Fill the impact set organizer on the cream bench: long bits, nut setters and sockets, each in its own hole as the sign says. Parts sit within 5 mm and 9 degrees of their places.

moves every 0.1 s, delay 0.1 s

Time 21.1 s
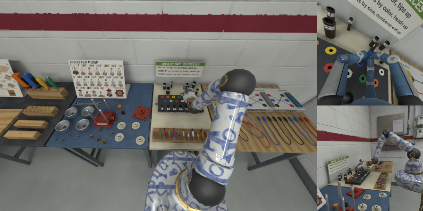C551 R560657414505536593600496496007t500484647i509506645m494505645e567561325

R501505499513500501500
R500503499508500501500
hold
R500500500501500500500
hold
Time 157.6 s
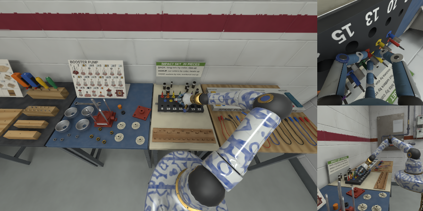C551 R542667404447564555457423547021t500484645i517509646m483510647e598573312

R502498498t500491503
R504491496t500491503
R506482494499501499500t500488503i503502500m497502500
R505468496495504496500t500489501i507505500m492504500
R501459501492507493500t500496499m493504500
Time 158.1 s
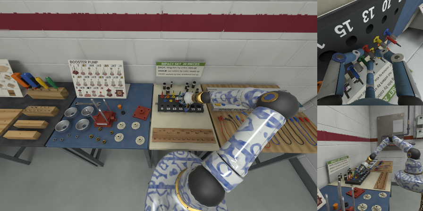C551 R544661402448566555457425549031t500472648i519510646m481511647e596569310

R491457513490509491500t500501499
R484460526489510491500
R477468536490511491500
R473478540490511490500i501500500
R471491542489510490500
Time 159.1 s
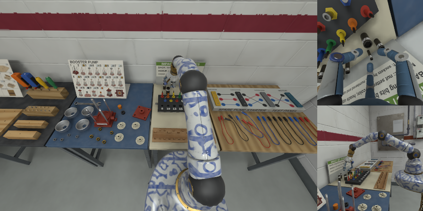C551 R526650433492594534463466587041t500471647i525514646m475514647e534565332

R496517503
R499506500500501499500
hold
R500499500
hold
hold
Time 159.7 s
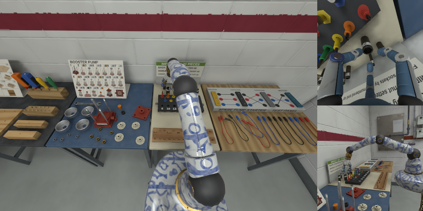C551 R525656434498595530465471589041t500471647i525514646m475514647e529574336

R501507500
R502514500
R501518500
R500518500
R500516500
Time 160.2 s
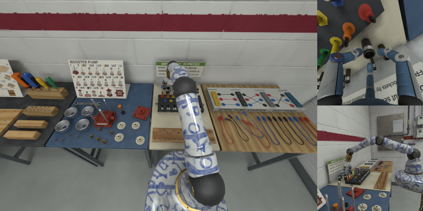C551 R525662434497595530465471589041t500471647i525514646m475514647e529576337

R501511500
R501505499
hold
R500500500
Rt500504500i498499500m502499500
Rt500506500i496498500m504498500
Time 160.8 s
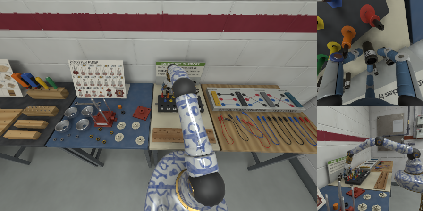C551 R526666434497595530465471589041t500471647i525514646m475514647e529578338

Rt500506500i496498500
Rt500506500i496498500m504498500
Rt500506500i496498500m504497500
Rt500500499i496498500m504497500
Rt500505497i494496497m506496497
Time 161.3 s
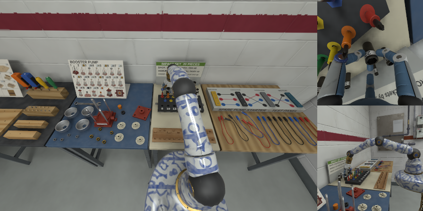C551 R526666434498595530465471589030t500479648i521512647m479512647e529578338

Rt500514493i483490491m517490491
Rt500523489i474485483m526486483
Rt500524488i472483482m528485482
hold
Ri473483482
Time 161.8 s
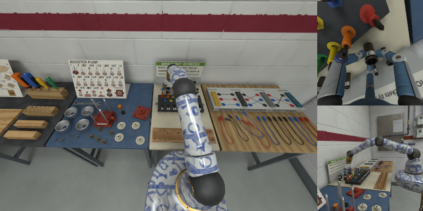C551 R526666434498595530465471589026t500481646i519512646m481510646e529578338

hold
hold
R500489500
R501477499
R507465494499502500500
R513457489499504500500
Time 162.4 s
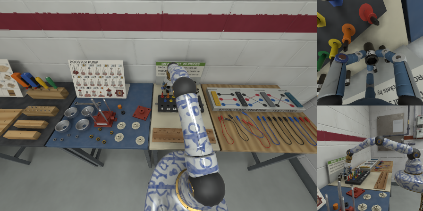C551 R526662434498595530465471589026t500481646i519512646m482510646e529576337

R521456484499504500500
R527460480499504500500
R532466477498504500500
R535471474498504500500e510472479
R538477471498504500500t500522489i473482482m527486483
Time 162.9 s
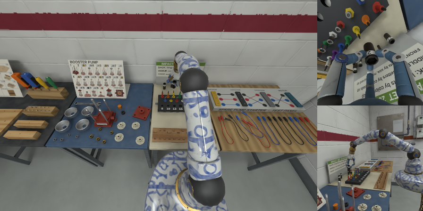C551 R538641425500596529472472592026t500481646i519512646m482510646e533560328

R539482470498504500500
R541489469498505500500
R541496469498505500500
R541503469498504500500
R541509470499504500500
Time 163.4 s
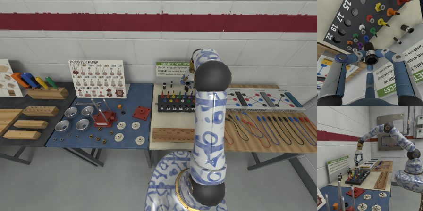C551 R559633408501596526480475595026t500481646i520511646m482510646e540547316

R539517472499504499500
R535524473498504499500
R529532478498504500500
R523537483498504500500
R514535490499503500500
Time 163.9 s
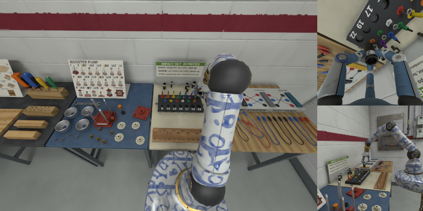C551 R578644394503597524487477596026t500481646i520511646m482510646e548544313

R505527495499502500500
R501514498t500522488i472483481m527487483
R500504500
hold
hold
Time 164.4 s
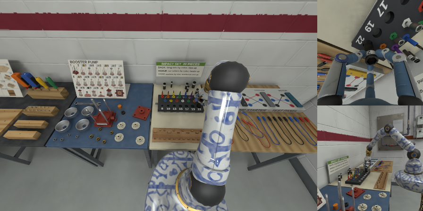C551 R582657391504597522490478597026t500481646i520511646m482511646e551548317

hold
R500501500499500500500
R500504500497500500500
R500505500
R501503500
R500503499
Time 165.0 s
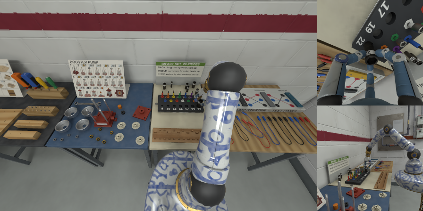C551 R582658391504598520490481598026t500481646i520511646m482511646e551549318

R500504500
R500503500
hold
hold
hold
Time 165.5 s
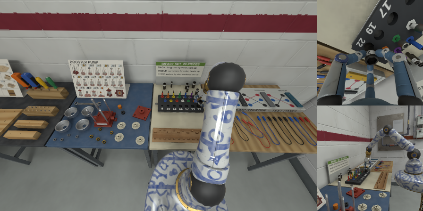C551 R582660391504598520490481598026t500481646i520511646m482511646e551550319

hold
R500503500
R500507500
R501509500
R500508500t500517492i478486487m521490489
R500505500t500506498i492495497m508496497
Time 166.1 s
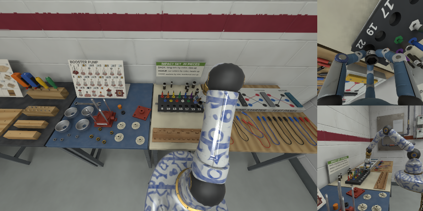C551 R582663391504598520490481598026t500481646i520511646m482511646e552551320

Rt500499500i501500500m499500500
Rt500499500i501501500m499501500
Rt500498500i501501500m499501500
Rt500498499i501501499m499501499
Rt500497499i502501499m498501499
hold
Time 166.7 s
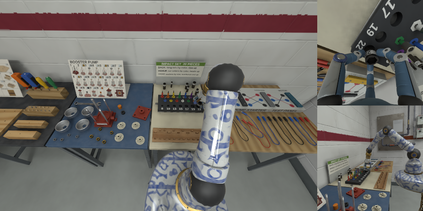C551 R582664391504598520490481598032t500478646i523513646m480512646e552552321

R500498500t500498500
R500489499t500498501i499500501m499500501
R500479500500502501500m499500501
R500471504501508502500m499500501
R501469511502513503500t500503500i499499500m501499500
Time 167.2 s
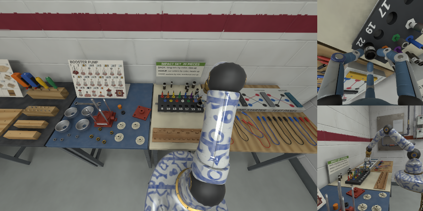C551 R582656392504598520495480598036t500474647i523514647m478513646e550549318

R501472519503516503500t500503499i497498499m502498499
R502477527503517503500t500510496i488493495m512493495e492507509
R503485532503517504500t500501500i498499500m501499500e494514516
R503490535503517504500t500507498i491495497m509495497
R504495536503517504500t500496502i504502502m496503503
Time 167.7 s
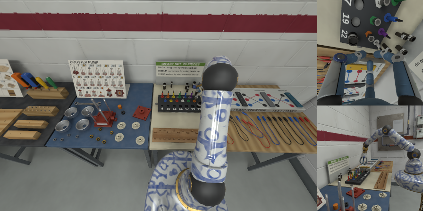C551 R584646404504597523524476594023t500480645i517510645m483509644e548552321

R503500536504517503500
R503505536504517503500
R503510535504517503500
R503517531504517503500
R503522526504516503500
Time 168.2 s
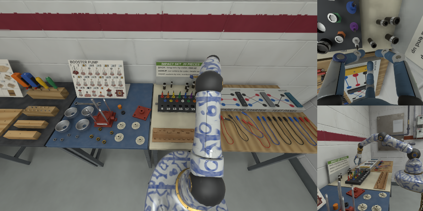C551 R585648424506596527554474580029t500477646i519511646m481512647e549567333

R503522517504513503500
R502520509503510502500
R501512503502506501500
hold
hold
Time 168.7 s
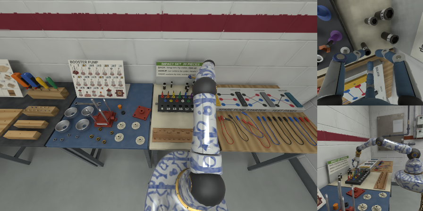C551 R586658430508595529569473567029t500477646i519511646m481512647e550578339

hold
hold
R500506499
R500512499
R500515500
R501514500
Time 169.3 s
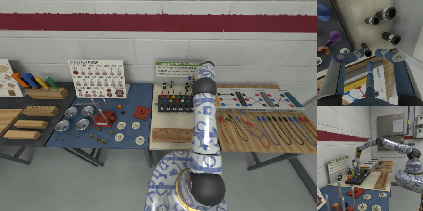C551 R586660430508595530569473567029t500477646i519511646m481512647e550578339

R500512499
R500509500
R500505500
hold
hold
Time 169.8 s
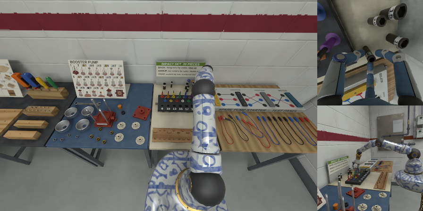C551 R586666430508595530569473567029t500477646i519511646m481512647e550581340

Rt500502500i499499501m502498500
Rt500505500i497498501m504497500
Ri496498500m504497500
Rt500505500i495497500m505497500
Rt500504500i495497500m505497500
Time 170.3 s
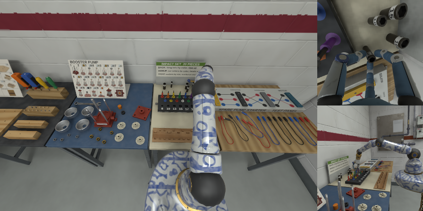C551 R586666430508595530569473567022t500482646i517510647m484509647e550581340

Rt500505500i498499500m505497500
Rt500502499i496498498m504498498
Rt500507496i489493493m510494494
Rt500509495i485491492m513492492
Ri487492493m512493493
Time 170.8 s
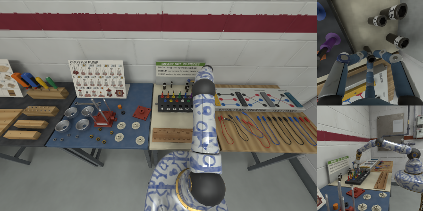C551 R586666430508595530569473567016t500484646i515508646m487507647e550580340

Ri487493494
Ri488494494
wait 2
R500489500
R498476499499499500500
R493463494499497500500
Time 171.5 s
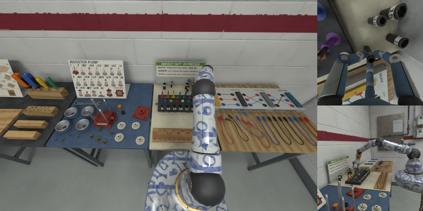C551 R586665430508595530569473567016t500484646i514508646m487507646e550580340

R486455489499496500500t500510495i487492493m513494493
R478454484498496501500t500511494i486491492m515493491
R471459480498496501500t500513494i484490491m517492490
R466466475498495500500t500513494i483490490
R462471472498495500500
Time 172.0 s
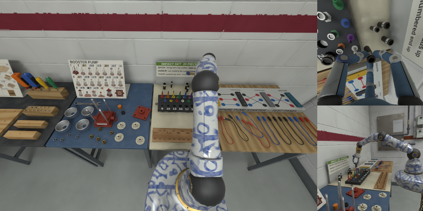C551 R576641422506596528564475573015t500484646i515508646m487507646e542560329

R459479470498495500500
R457488468498496500500e475474472
R456497467497496500500
R456505468497495500500
R459516470498495501500
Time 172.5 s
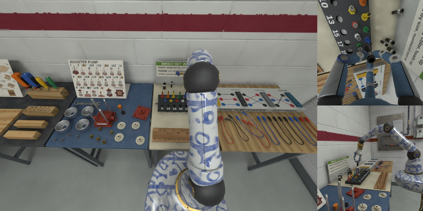C551 R555633407504596526558476578015t500485646i514508646m487507646e532547316

R462526472498496501500
R468535477498496500500
R475540482498495500500
R485537489498496500500
R495530495
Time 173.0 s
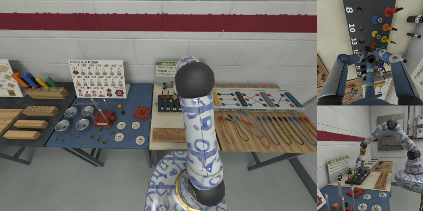C551 R536648394501597524551479583015t500485646i514508646m487507646e525544310

R499516499499499501500
R500505500
hold
hold
hold
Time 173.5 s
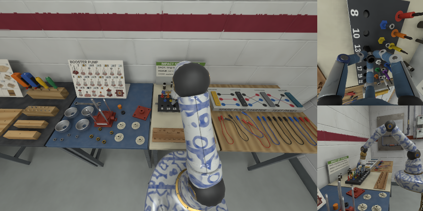C551 R535657393500598522549481585015t500485646i514508646m487507646e525547314

hold
hold
R500498500
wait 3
R501501500499500500500
R502503500498500501500
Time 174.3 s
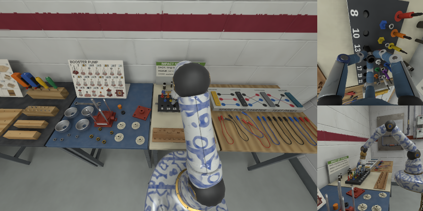C551 R535657393500598522549481585015t500485646i514508646m487507646e525547314

R502504500
R501504500
R500504499
R500505499
R500503500
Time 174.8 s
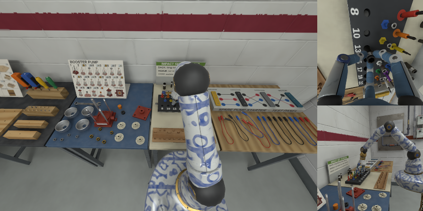C551 R535659393499598520549483585015t500485646i514508646m487507646e525548315

hold
hold
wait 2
R500504500
R500508500
R500509500
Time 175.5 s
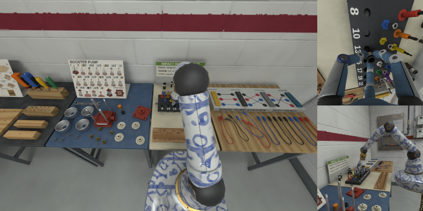C551 R535661393499598520550483585015t500485646i514508646m487507646e525549317

R500507499t500510495i487493493m513493493
R500505499t500503499i495498498m504498498
R501502500t500499500i501500500m499500500
Rt500499500i501500500m499501500
Rt500498500i502501500m499501500
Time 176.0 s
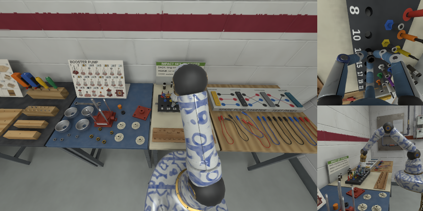C551 R536664393499598520550483585018t500483647i516509647m486508647e525550318

Rt500498500m499501500
R500500500t500497499i502501499m498501499
Rt500499500
Rt500499500i501501500m498502500
R500493499
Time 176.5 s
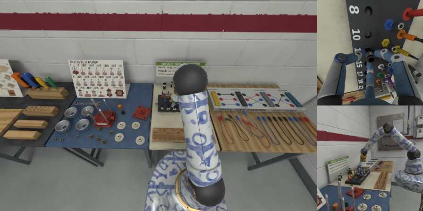C551 R536664393499598520550483585023t500480646i518510646m484509646e525550318

R500480499t500499500
R505470505502498499500m499501500
R513464517503495497500
R521467528504493496500m499500500
R527475537505492495500
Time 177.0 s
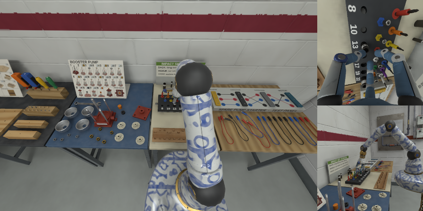C551 R538652396501597523546479586026t500479646i518510646m482511646e527547314

R530484542505492495500
R531491544505492495500
R532497545506492496500
R532503545506492496500
R531509544506492495500
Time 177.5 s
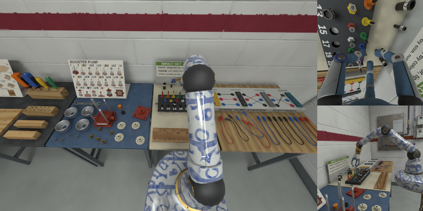C551 R554644418505595531531469590026t500479646i518510646m482510646e535555324

R529517542506492495500
R524523534506492496500
R516527522505494497500
R508522512504496498500
hold
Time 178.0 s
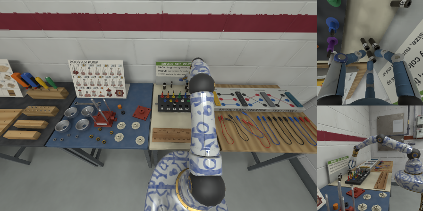C551 R569655438507591540514459590026t500479646i518510646m482510646e545574337

hold
hold
hold
hold
R500500500
R500501500
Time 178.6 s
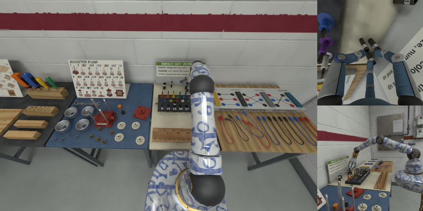C551 R569656439507591542513458590026t500479646i518510646m482510646e545574337

R500507500
R500513500
R500516500
R500517499e497507504
R500514499
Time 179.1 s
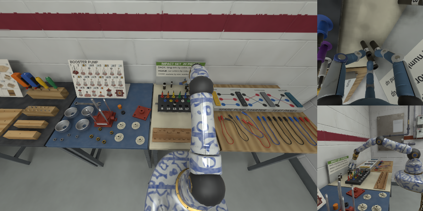C551 R569663439506591542513458590026t500479646i518510646m482510646e545577339

R500509500
R501505500
hold
R500500500
Rt500502500i498499500m502499500
Rt500504500i496498500m504498500
hold
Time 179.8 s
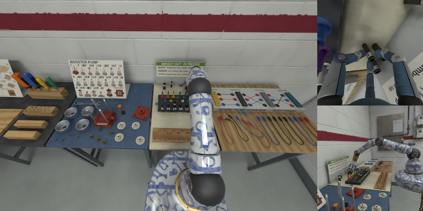C551 R569666439507591542513458590024t500480646i518510647m483510646e545578339

Rt500504500i496498500m504498500
Rt500504500i496498500m504498500
Rt500504500i496497500m504498500
Rt500501500i498499499m501499500
Rt500504498i493496496m506496497
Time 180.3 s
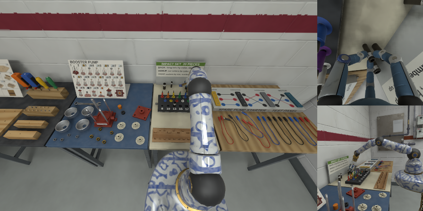C551 R569666439507591542513458590016t500485647i514508647m487508647e545578340

Rt500508496i488493493m511493493
Rt500510494i486492491m514492491
Ri486493492m514493492
hold
Rt500509496i487494493
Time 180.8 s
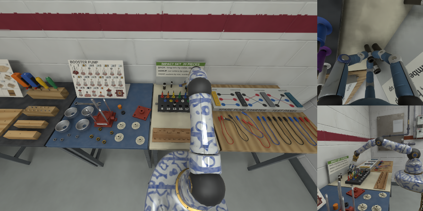C551 R569666439507591542513458590012t500486645i513507646m488506646e545578339

hold
hold
R499488499499499500500
R498476498
R494463493499498500500
